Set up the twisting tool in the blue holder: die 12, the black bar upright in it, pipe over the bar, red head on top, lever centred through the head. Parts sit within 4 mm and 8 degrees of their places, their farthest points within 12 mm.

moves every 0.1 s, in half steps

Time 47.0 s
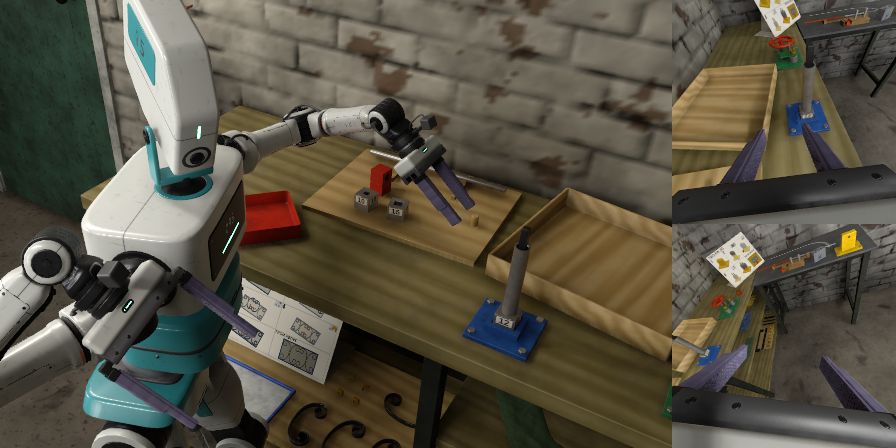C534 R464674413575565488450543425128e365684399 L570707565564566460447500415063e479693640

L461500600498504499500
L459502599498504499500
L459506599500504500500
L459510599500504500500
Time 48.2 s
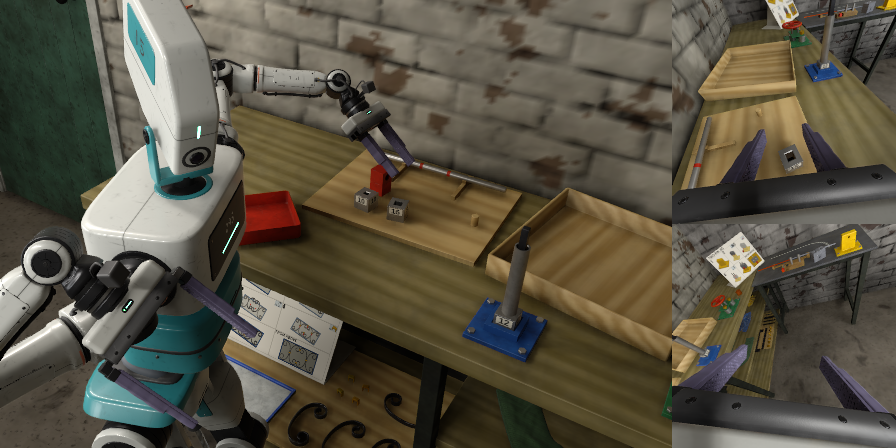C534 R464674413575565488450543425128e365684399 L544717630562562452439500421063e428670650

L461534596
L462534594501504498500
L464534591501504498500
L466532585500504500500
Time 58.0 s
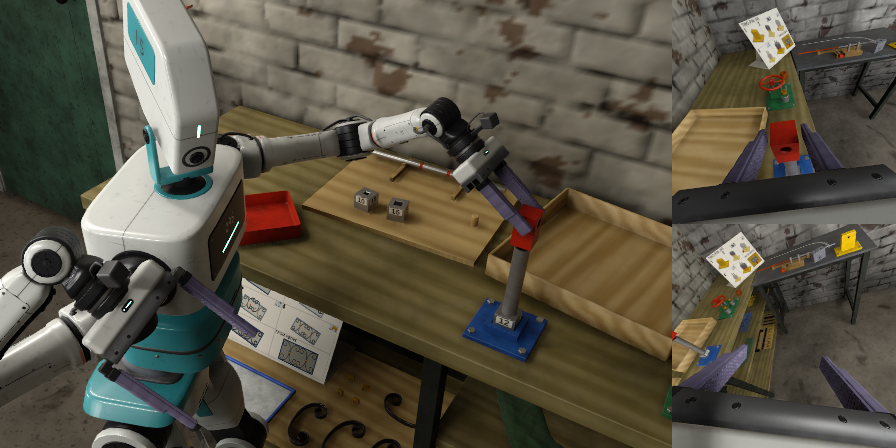C534 R464674413575565487450543425128e365684399 L596686524567560457446500416059e511684603

hold
hold
L492492505
L482482510
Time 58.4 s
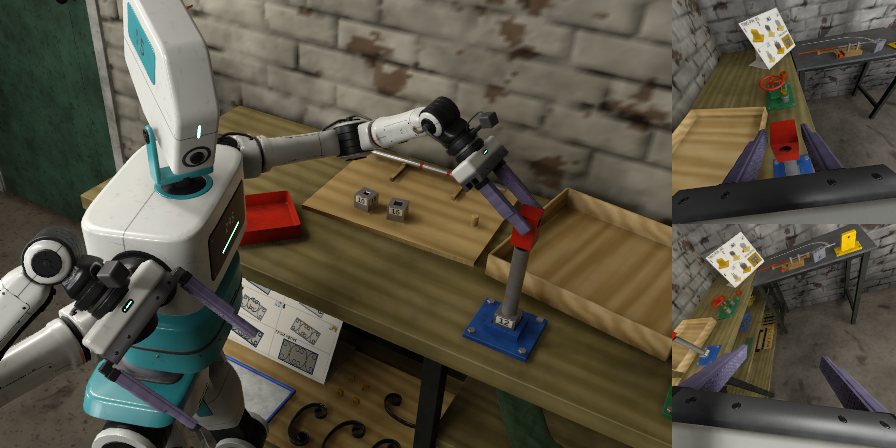C534 R464674413575565487450543425128e365684399 L595685524567560457446500416059e511684604

L468468520
L461462525
L467468522
L480478513
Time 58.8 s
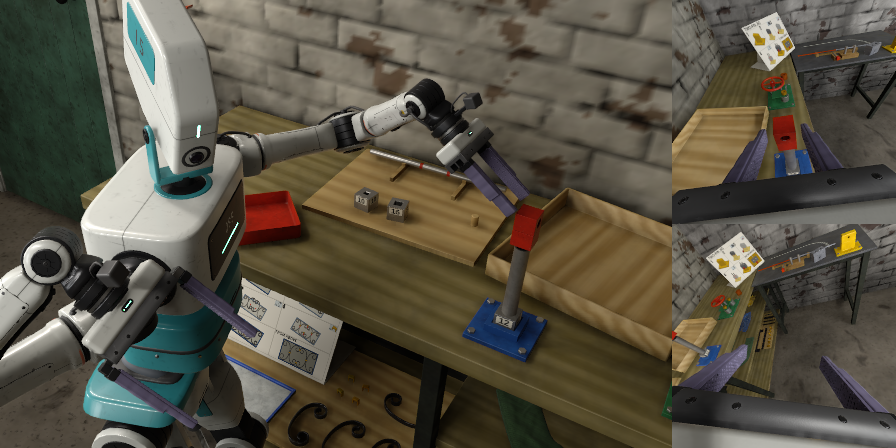C534 R464674413575565488450543425128e365684399 L588678529568560457446500416059e509682608

L491490506
hold
L498500499
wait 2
Le495482508
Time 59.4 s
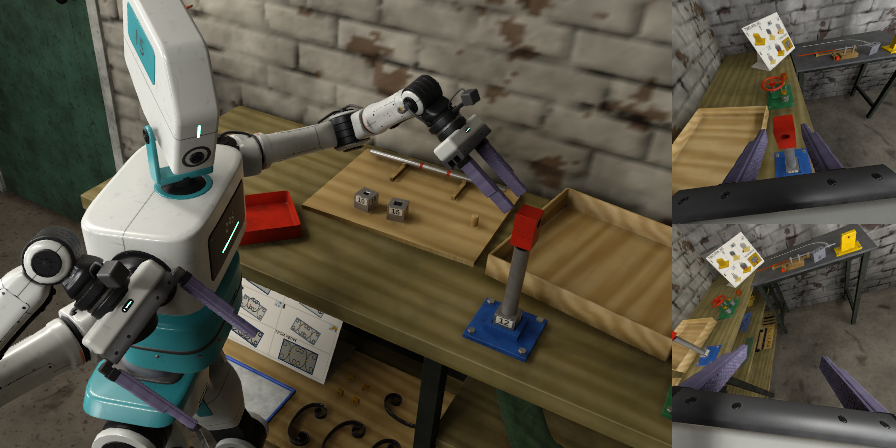C534 R464674413575565487450543425128e365684399 L587677529567560457446500416059e509681609

Le488468519
Le486462522
Le487462518
Le485462516
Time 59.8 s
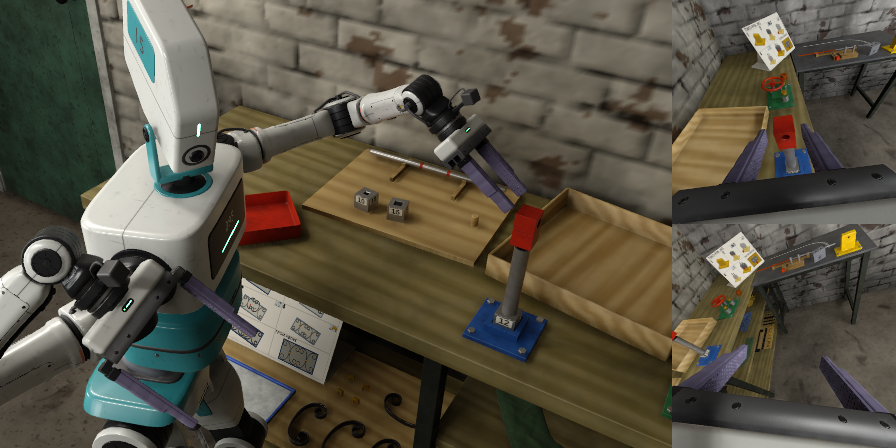C534 R464674413575565487450543425128e365684399 L587677529568560457446500416059e506673613

Le483460515
Le486462510
hold
hold
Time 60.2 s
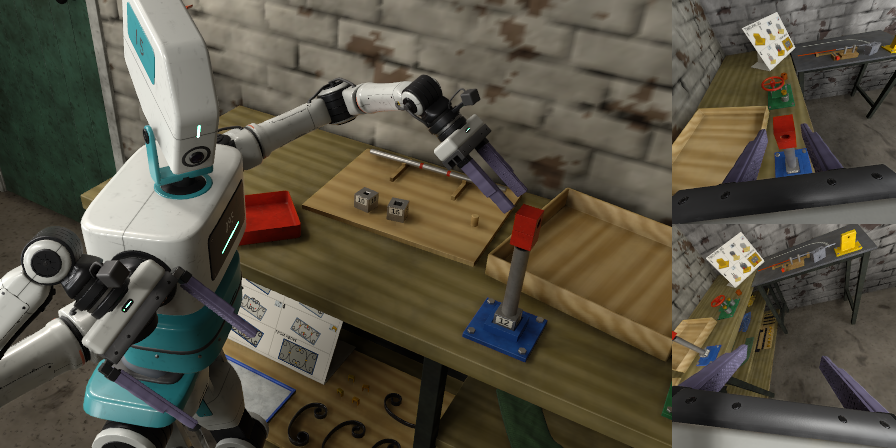C534 R464674413575565487450543425128e365684399 L587677529568560457446500416059e503667615

hold
L499506513500500500479
L496512533503500499500e485506524
L492524561504500500500e471510543
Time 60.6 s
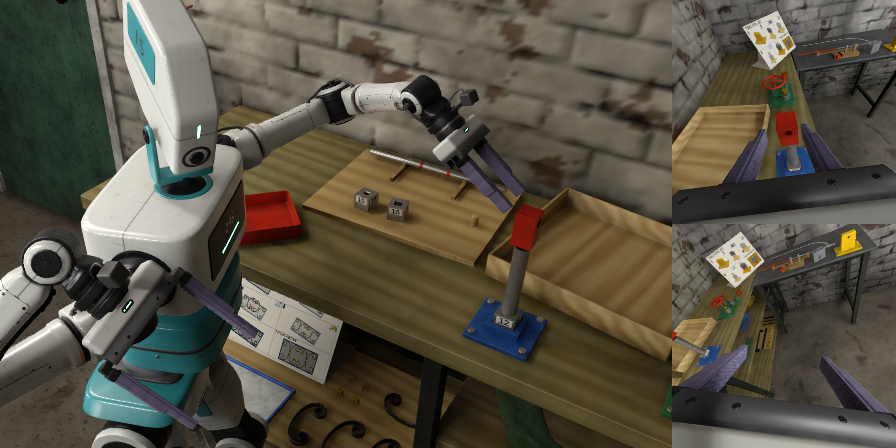C534 R464674413575565488450543425128e365684399 L587678532568560458446501416059e502668618

L490532584504498500500
L489538597504498500500
L488542601506498501500
L488542601507498500500
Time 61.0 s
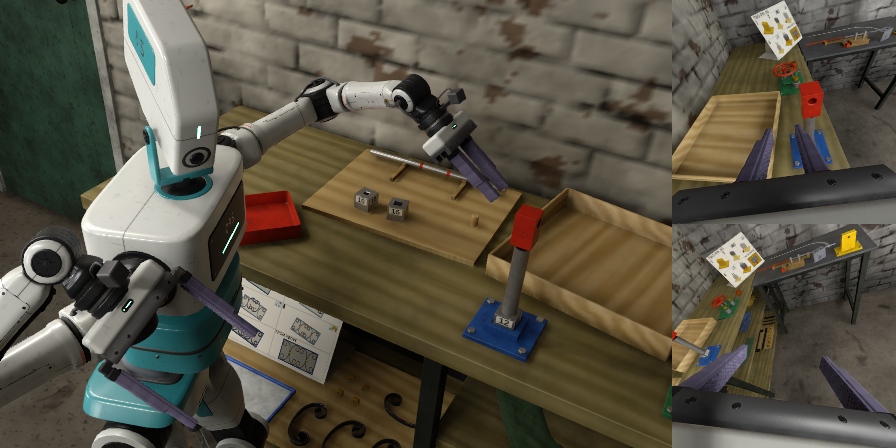C534 R464674413575565488450543425128e366684399 L584686552568562461448504415038e492673631

L488540601507500500500
L488542601506500501500
L488542601506498501500
L487540603506498501500
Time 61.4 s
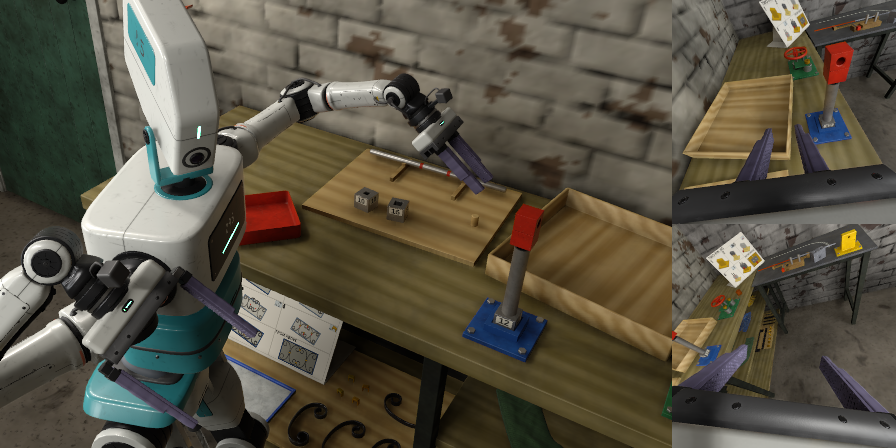C534 R464674413575565488450543425128e366684399 L582695575568564464448508415038e479678641

L487540603506498501500
L488542601507498500500
L488542601507498500500
L487540603506498501500
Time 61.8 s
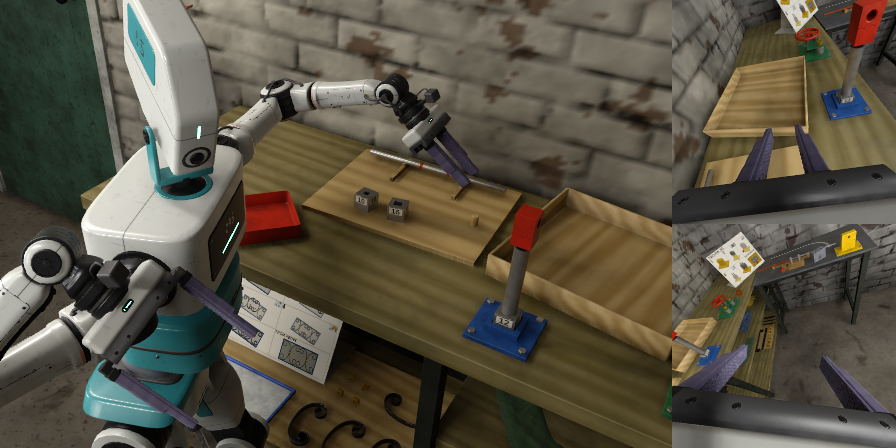C534 R464674413575565488450543425128e366684399 L579704597569565468449512415038e466681647

L487540603506498501500
L488542601508498503500
L488542601508498503500
L487542600506500501500
